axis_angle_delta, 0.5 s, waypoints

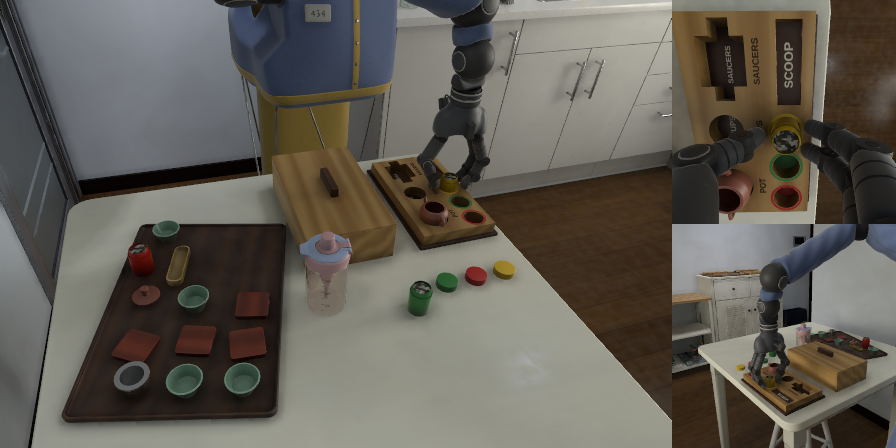R 634 94 56, 0 1 -100, 10 99 1, 44, tips 0 -34 177, 15 33 179, -15 32 178. Camera 1389 -462 636, -73 29 -62, 34 94 3

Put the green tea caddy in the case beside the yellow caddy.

position: 1.4 -1.1 3.7; gripper: 4.6; thumb: 0.0 -0.1 0.0; index: 0.0 0.1 0.0; middle: 0.0 0.1 0.0
